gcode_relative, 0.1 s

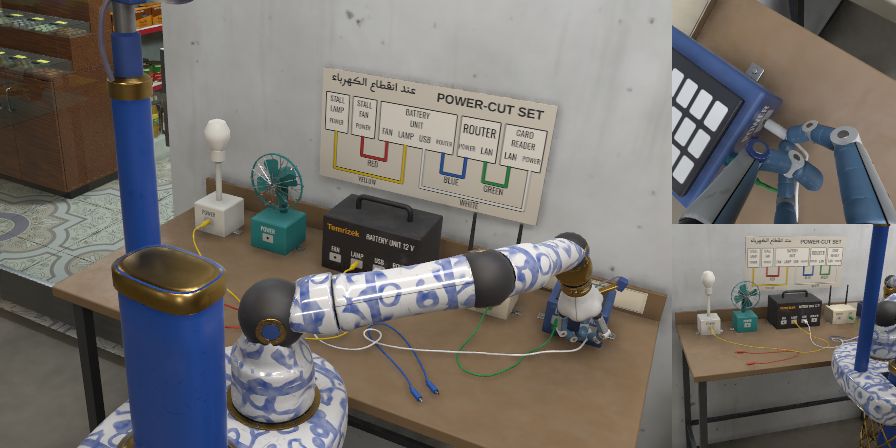R 664 -387 44, 37 -22 -90, -92 -16 -34, 18, tips 0 28 100, 9 7 136, -8 8 136. Base. Camera -719 -562 894, 78 46 -43, 52 -85 4

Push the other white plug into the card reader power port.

G91 G1 X2.8 Y0.2 Z0.6 A0.0 B-0.2 C-0.2 S3.9
